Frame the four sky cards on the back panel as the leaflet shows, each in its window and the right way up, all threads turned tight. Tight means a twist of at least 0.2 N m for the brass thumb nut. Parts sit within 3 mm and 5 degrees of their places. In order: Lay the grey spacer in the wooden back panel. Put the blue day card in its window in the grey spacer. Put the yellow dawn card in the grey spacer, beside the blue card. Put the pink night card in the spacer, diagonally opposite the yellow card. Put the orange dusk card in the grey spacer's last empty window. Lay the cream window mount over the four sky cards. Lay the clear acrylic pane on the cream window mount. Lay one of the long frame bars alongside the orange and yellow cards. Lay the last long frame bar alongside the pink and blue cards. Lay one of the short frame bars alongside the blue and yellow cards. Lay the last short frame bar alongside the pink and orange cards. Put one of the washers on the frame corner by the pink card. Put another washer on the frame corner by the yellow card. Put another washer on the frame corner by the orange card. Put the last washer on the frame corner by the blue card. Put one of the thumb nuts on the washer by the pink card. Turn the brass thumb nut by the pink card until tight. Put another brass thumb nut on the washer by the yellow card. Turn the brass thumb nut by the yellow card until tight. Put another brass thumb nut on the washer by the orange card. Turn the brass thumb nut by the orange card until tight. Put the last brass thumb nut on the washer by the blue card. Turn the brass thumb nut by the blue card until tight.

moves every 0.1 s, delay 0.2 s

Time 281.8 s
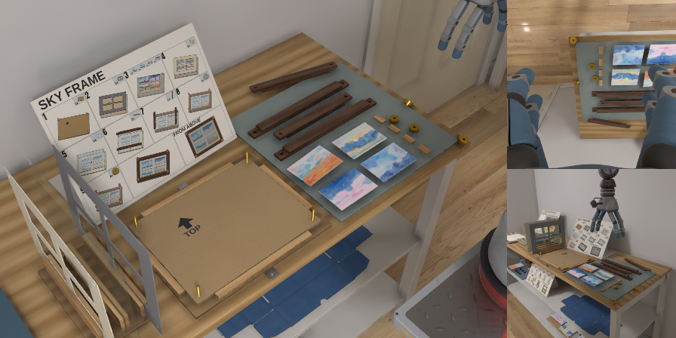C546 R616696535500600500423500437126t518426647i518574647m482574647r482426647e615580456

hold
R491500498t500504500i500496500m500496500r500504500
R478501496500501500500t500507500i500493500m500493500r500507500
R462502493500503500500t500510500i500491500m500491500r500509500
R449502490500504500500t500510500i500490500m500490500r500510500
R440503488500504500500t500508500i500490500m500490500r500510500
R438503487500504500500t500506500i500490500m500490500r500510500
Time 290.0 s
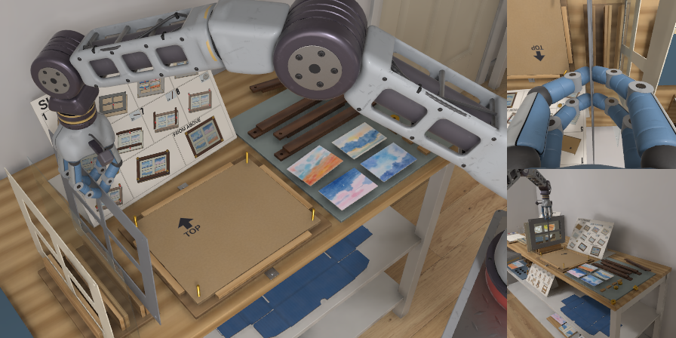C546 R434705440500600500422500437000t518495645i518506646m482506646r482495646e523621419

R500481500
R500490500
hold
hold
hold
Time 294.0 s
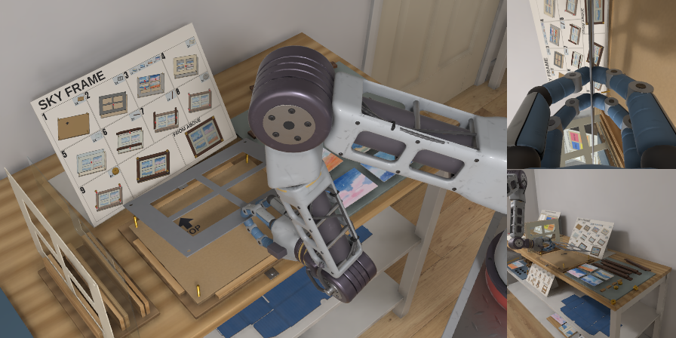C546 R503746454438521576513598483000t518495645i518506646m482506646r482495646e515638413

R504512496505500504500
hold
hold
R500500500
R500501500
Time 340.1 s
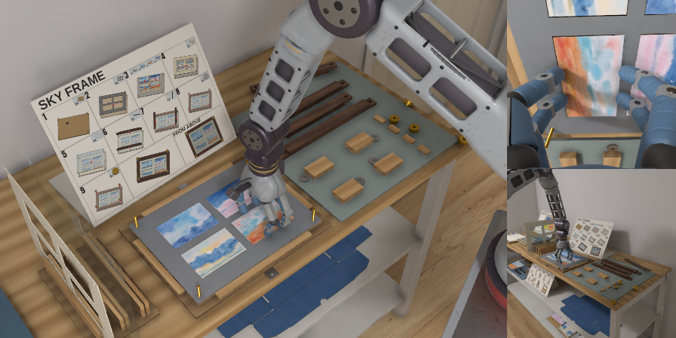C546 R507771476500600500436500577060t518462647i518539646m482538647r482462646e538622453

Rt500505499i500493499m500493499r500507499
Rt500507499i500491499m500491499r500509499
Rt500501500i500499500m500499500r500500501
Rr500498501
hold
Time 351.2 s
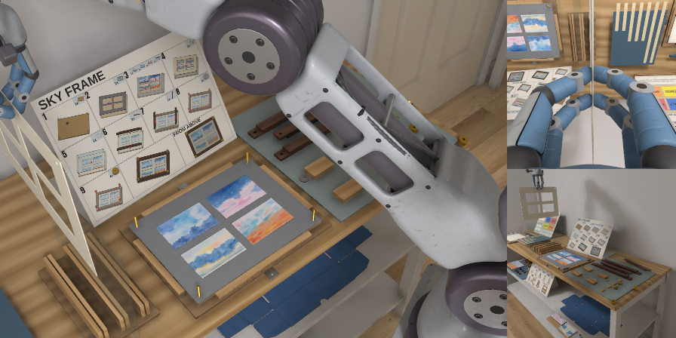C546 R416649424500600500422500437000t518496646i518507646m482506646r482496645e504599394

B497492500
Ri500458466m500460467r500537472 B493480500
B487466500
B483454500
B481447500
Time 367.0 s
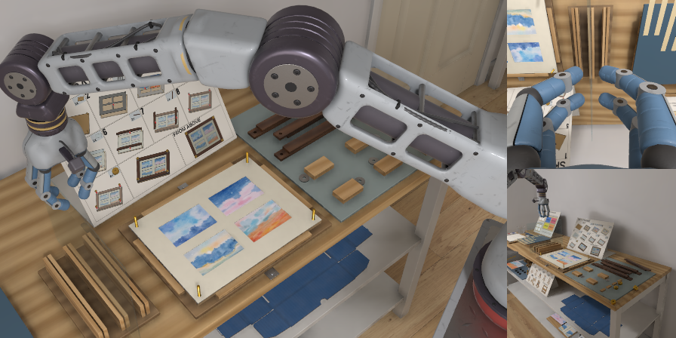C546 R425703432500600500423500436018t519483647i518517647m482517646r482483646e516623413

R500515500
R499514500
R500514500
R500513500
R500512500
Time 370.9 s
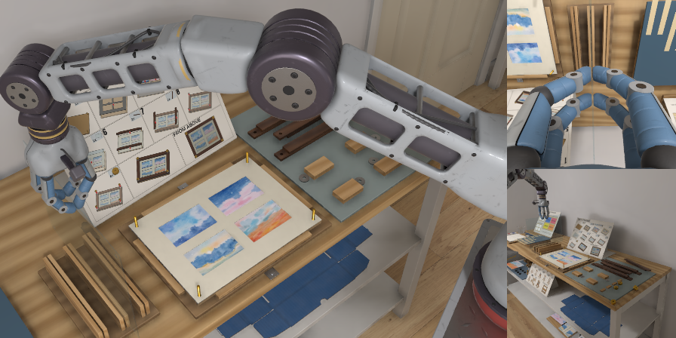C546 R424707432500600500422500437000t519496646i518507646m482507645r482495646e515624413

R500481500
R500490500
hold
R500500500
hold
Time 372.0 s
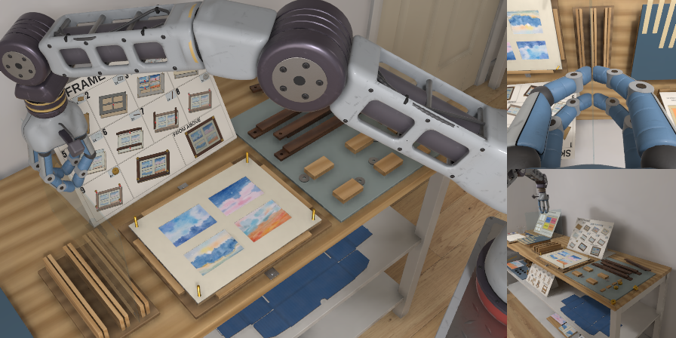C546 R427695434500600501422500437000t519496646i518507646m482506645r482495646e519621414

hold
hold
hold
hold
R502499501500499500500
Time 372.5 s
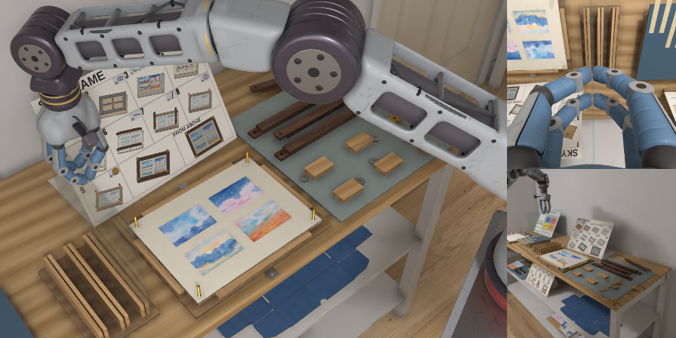C546 R430695436500600500422500437000t519496646i518507646m482506645r482495646e522621417

R511499505502494500500
R523498511503488501500
R536496516505482501500
R544496521506477501500
R549496522507474500500
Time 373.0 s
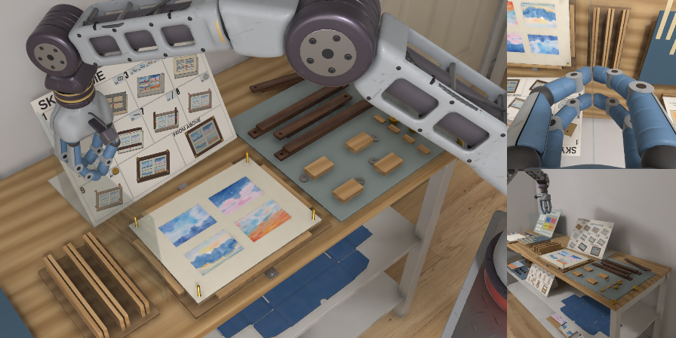C546 R437695440499600503431502428000t519496646i518507646m482506645r482495646e526614417

R550496523507474500500
R550496523507474500500
R550497524507474501500
R549497523507474501500
R548497521507475500500
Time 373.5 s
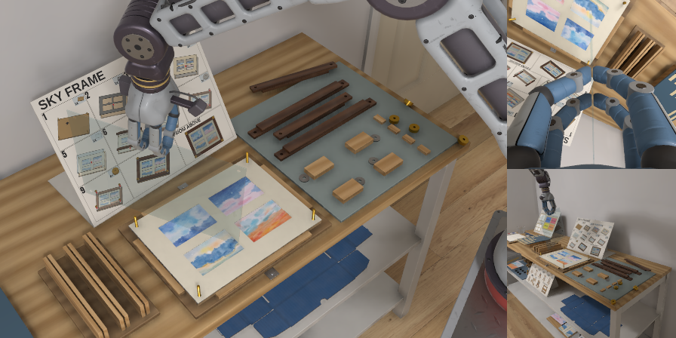C546 R460693451494599513467510406000t519496646i518507646m482506645r482495646e546591418

R543499519510476500500
R537503515512478501500
R528506510516481503500
R521509507518484504500
R513509502516488503500
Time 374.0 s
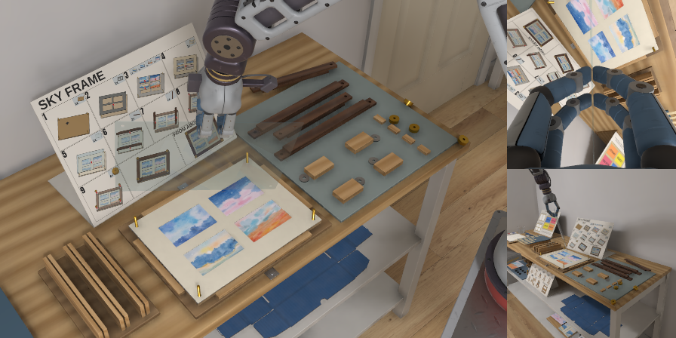C546 R485694463482595526514529405000t519496646i518507646m482506645r482495646e565578418

R507508500513491503500
R505508499511493503500
R505508499511493503500
R505508499512493503500
R505507499512493503500
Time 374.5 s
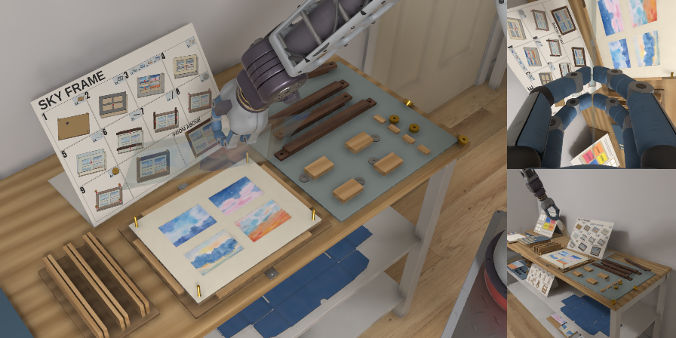C546 R491698465469584545528553420000t519496646i518507646m482506645r482495646e569575415

R505507500512493503500
R505509500513493503500
R507513500516492505500
R507518500519491507500
R507527497521492510500
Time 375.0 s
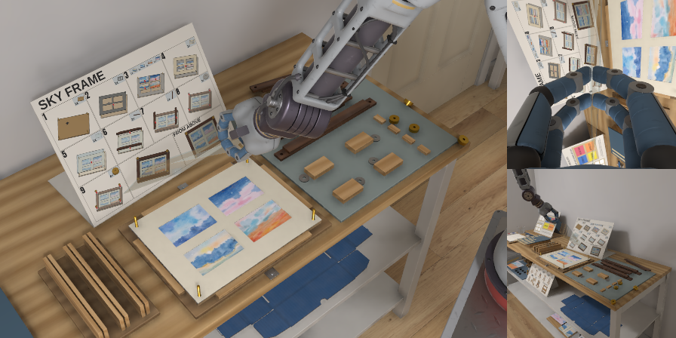C546 R493703465459570558535571439000t519495646i518506646m482506645r482495646e566577414

R507535493522494513500
R508538490520497514500
R509538488517499514500
R511538487516500513500
R513540484516500512500
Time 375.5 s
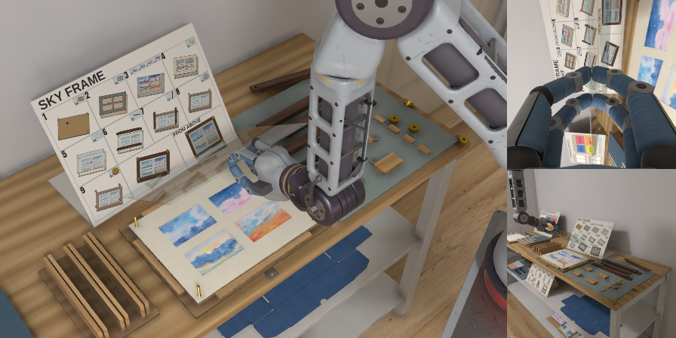C546 R497718462441537572523593471000t519495646i518506646m482506645r482495646e540597417

R514541482515500512500
R515543481514500512500i500458467m500462471r500541466
R514542483514500511500
R511534487511500509500
R507523493507500506500
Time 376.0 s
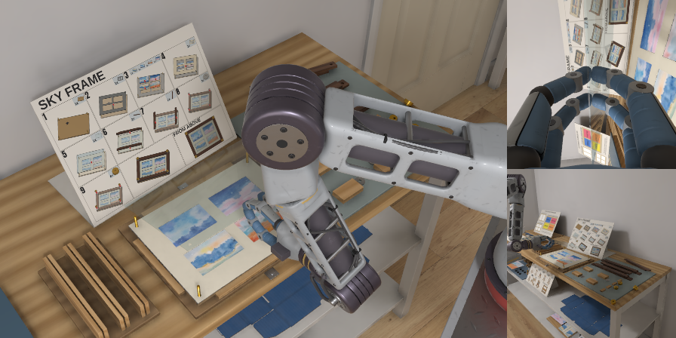C546 R504740453437505577503600496000t519495646i518506646m482506645r482495646e512643410

R503511497504500503500
hold
R500500500
hold
hold
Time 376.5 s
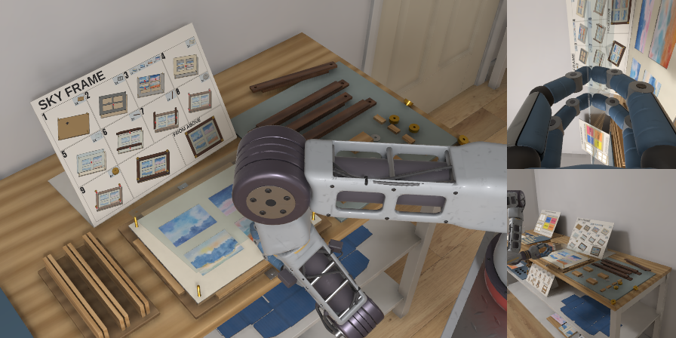C546 R507748450437493577496600505000t519495646i518506646m482506645r482495646e509666405

R500500500
R498506501
R497513503
R497515503
R498513501
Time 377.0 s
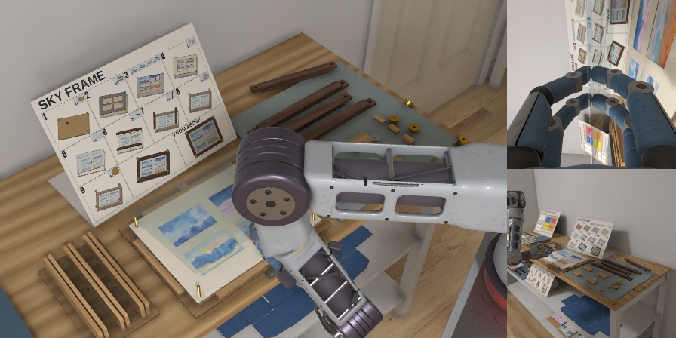C546 R506750451437493577496600505000t519495646i518506646m482506645r482495646e509667405

R499510500
R500509500
R500506500
Rt500530479i500458468m500462473
hold
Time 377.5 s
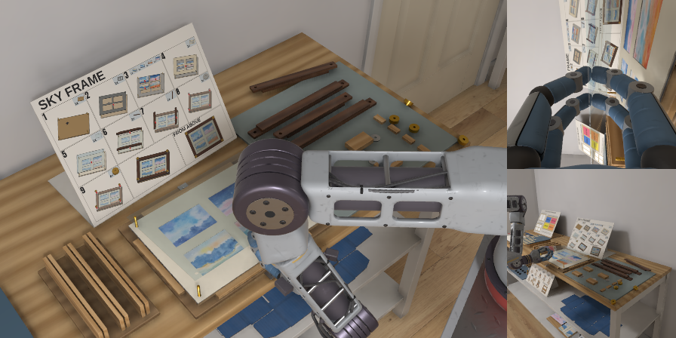C546 R505756451437493577496600505000t519495646i518506646m482506644r482495646e509673406

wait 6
R501500500
R502500501
R503500501
hold
R502500500
R502500499
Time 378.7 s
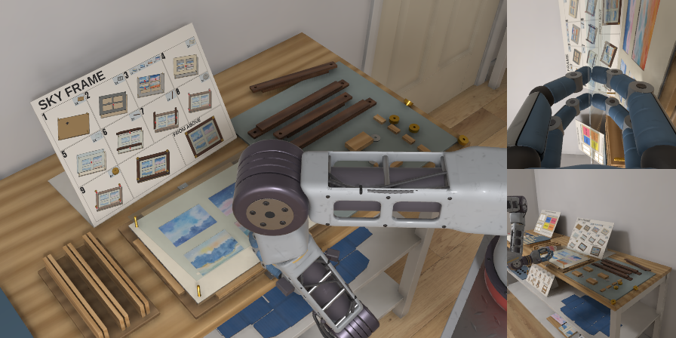C546 R506757452437493577495600505000t519495646i518506646m482506645r482495646e509674407

R502500498
hold
hold
Rt500530478i500458469m500463473r500542465
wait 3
R499500499
R497500499
R497500500
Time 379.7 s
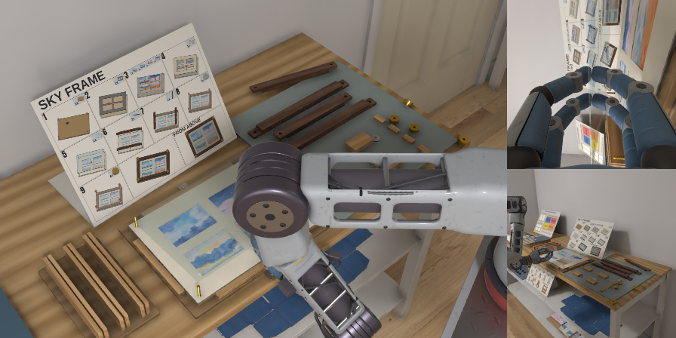C546 R507757451437493577495600505000t519495646i518506646m482506645r482495646e509674406

R498500501
R498499501
R498499502
R498500502
R498500502
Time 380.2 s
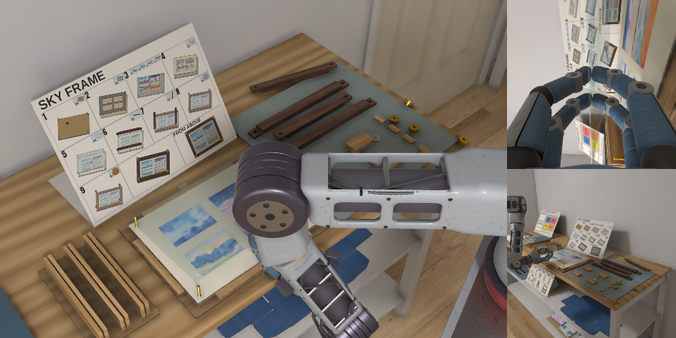C546 R506757451437493577495600505000t519495646i518506646m482506645r482495646e509674406

R498500502
hold
hold
R500499500
hold
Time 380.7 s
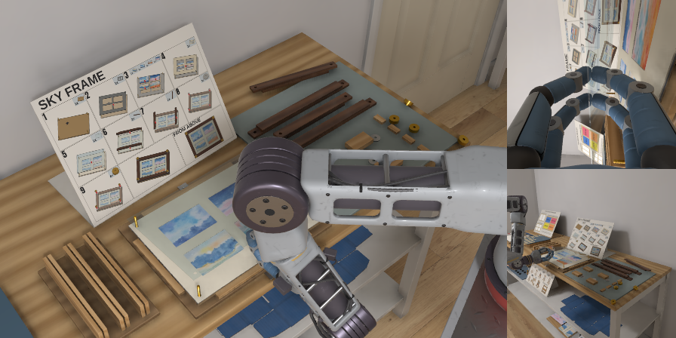C546 R505757452437493577496600505000t519495646i518506646m482506645r482495646e509673408

hold
R500501500500500500500
R500503499497501498500
R501504498496501497500t500531478i500459469m500463474r500542464
R501504498495500496500
R502505498495500496500
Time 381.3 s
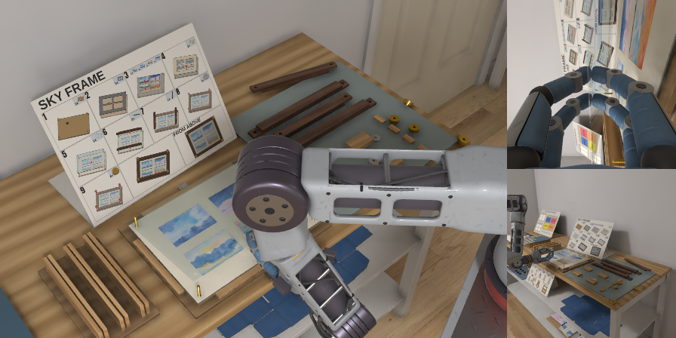C546 R505758452437496578498600503000t519495646i518506646m482506645r482495646e509672407

R502505498495500496500
R501505498495500495500
R502505497495500495500
R502505497494500496500
R502505497494500496500
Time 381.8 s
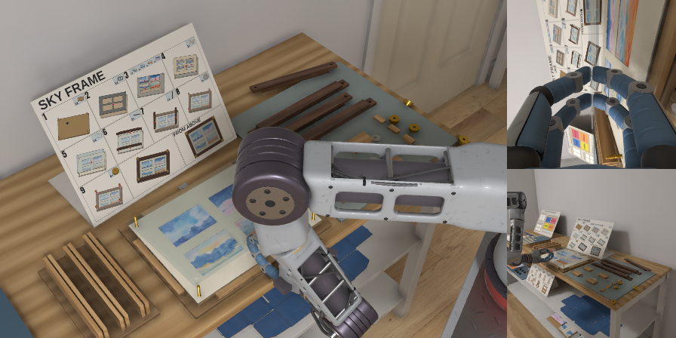C546 R505760452437508577505600494000t519495646i518506646m482506645r482495646e509668407

R502504497495500496500
R502505497496500496500
R502505497496500496500i500458468m500461472
R502505497496500496500
R502504497495500496500
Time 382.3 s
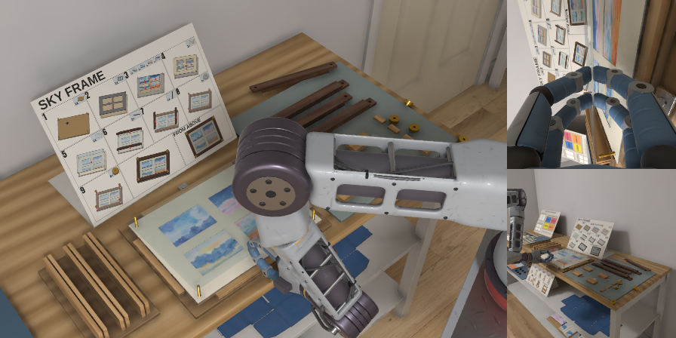C546 R505764451438520576512598485000t519496646i518507646m482507646r482496645e509664407

R502504497493500495500
R502504497492500493500
R502504497491500492500
R501505497489500491500i500457466m500460470r500540466
R500498500503500502500
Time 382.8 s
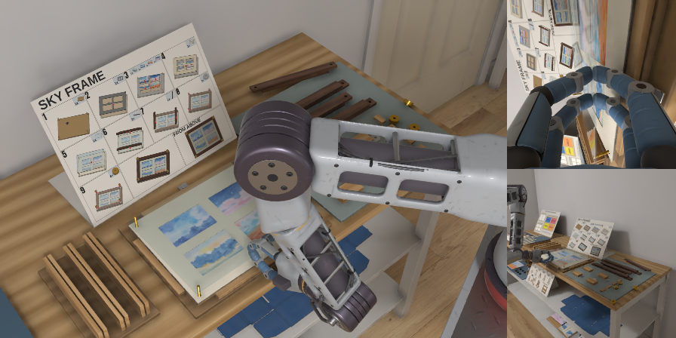C546 R505766451440531574520595476000t519496645i518507647m482507646r482496645e510658409

Rt500528480i500456465m500459469
hold
R501499498
hold
hold
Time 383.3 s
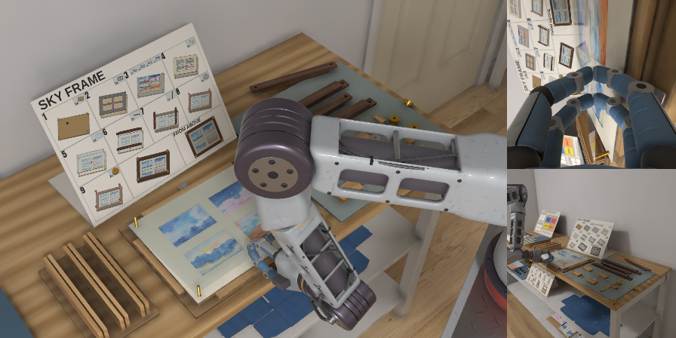C546 R505766452440532574520595475000t519497645i518508647m482508646r482497645e510657410

R501499498
R501497498r500539468
R501497497
R502498497498500498500
R502500496496500497500
R502501496495500496500
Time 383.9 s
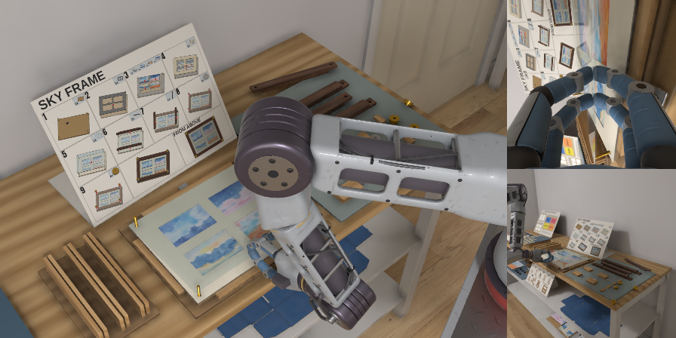C546 R505765451441533574521595475000t519497645i518508647m482507646r482496645e510656409

R502504496495500495500
R502504496494500495500
R502504497494500495500
Rt499528481i500455464m500458468
hold
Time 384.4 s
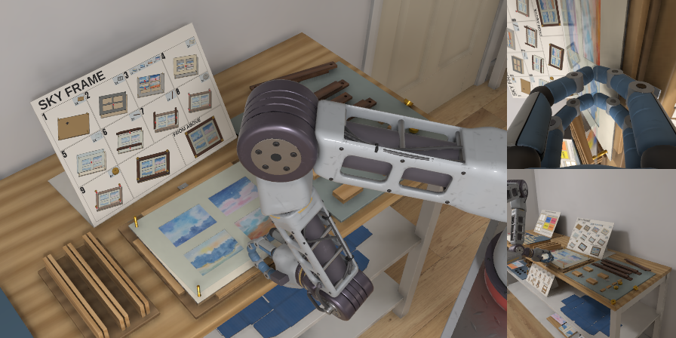C546 R505767451443542571526591467000t519497645i518508647m482508646r482496645e511651412

hold
R502501496499500498500t500519489i500467479m500470481r500528482
R502500496t500505498i500491497m500492497r500507497
R503499495t500499500i500501500m500501500r500500501
R504498494r500499500
R505498493t500500499i500500499m500500499
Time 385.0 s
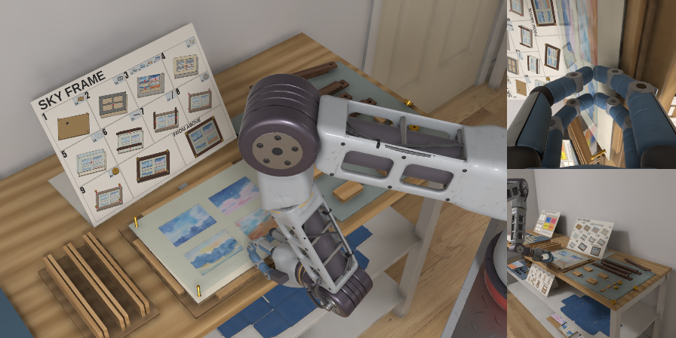C546 R505767451444545569528589465000t519495646i518509648m482509647r482495646e511649412

R505499494t500500499i500500499m500500499r500500499
R505499494t500497499i500502499m500502499r500497499
R506499493t500493500i500505498m500505499r500494500
R507498492t500493501m500504500r500493501
R507497492i500502499m500501500
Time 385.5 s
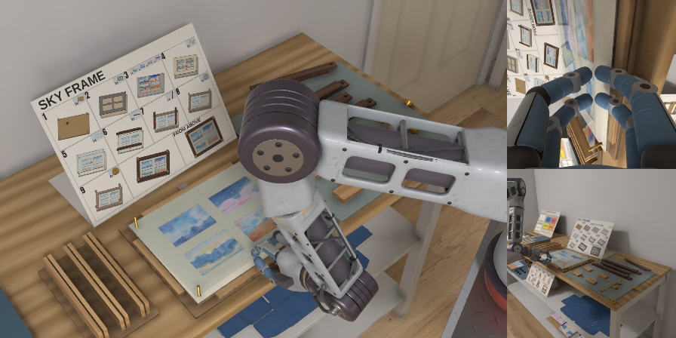C546 R508766448444546569529589464003t518493645i518512648m482512647r482493645e511648409

R504498495t500498501
Ri500499500
R500500500
hold
R500498500t500497500i500502500m500502500r500497500
R501489503496501498500t500494500i500506500m500506500r500493500
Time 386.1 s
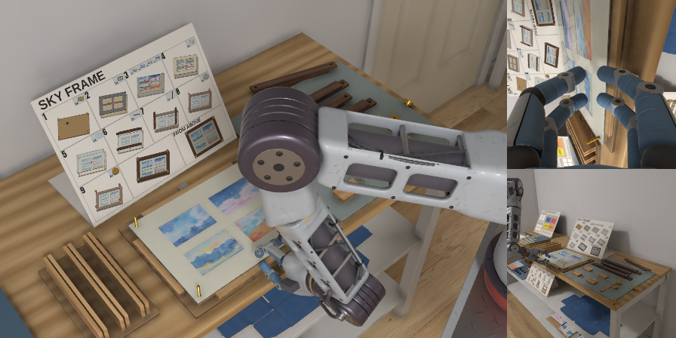C546 R510766445444546569529589464012t518486646i518514646m482514646r482487646e511649405

R502479507492502496500t500491500i500509500m500509500r500490500
R499473515487505495500t500492500i500508500m500508500
R495473523482507495500r500495500
R493473528479509495500m500503500
R493474529478510495500
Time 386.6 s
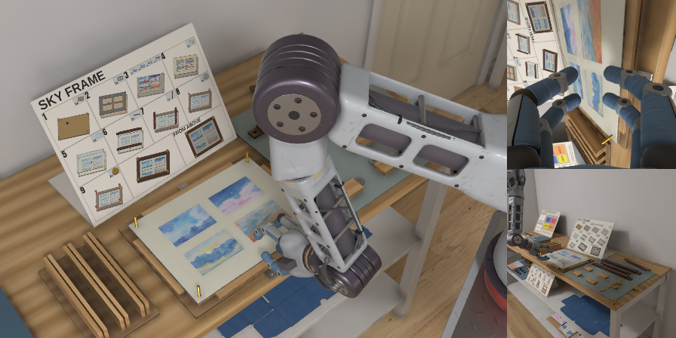C546 R510757450450558564532581451030t518477646i518523646m482522646r482477646e516633411

R494477529479512495500
R495480530479515496500
R498485532479520497500
R501489533480524498500
R501494525485521499500
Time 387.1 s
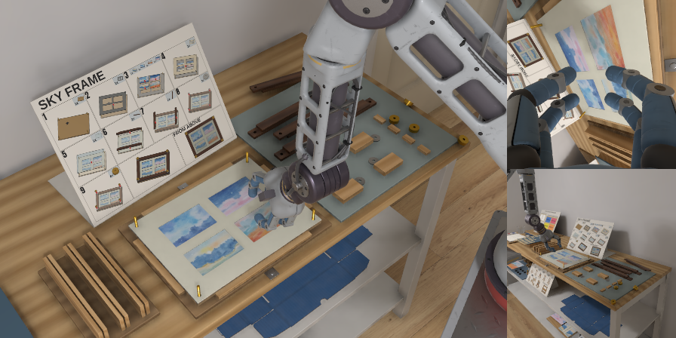C546 R507746465468583546520553418033t518475646i518524646m482524646r482476646e540602429

R501499516490516500500
R502502512493514500500
R504502512494513500500
R503501512494513500500
R503501513494514500500
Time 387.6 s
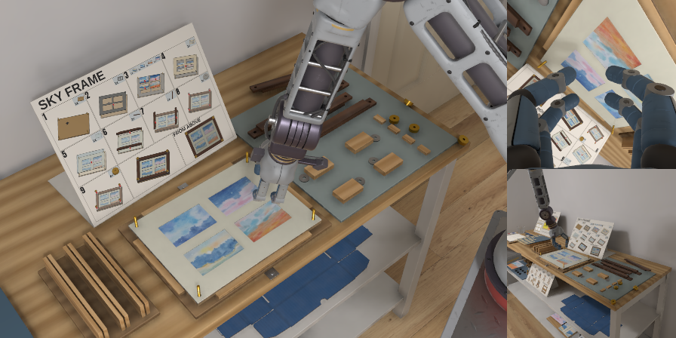C546 R509744476483592534490533406033t518475646i518524646m482524646r482476646e548598437

R503502513494514500500
R504502514494514500500
R504503514494515500500
R504503514494516500500
R504503515494516500500
